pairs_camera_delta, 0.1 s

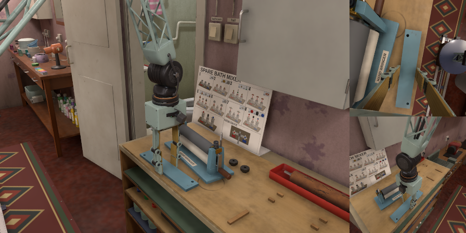R -29 172 1035, 0 92 39, -79 24 -56, 55. Base. Camera 591, 0 -92 -38

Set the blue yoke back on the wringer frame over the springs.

position x=+0 y=-5 z=-2 rotation rx=+0.1 ry=-0.1 rz=+0.1 grip=-10 | base forward=+0 left=+0 turn_left=+0.0
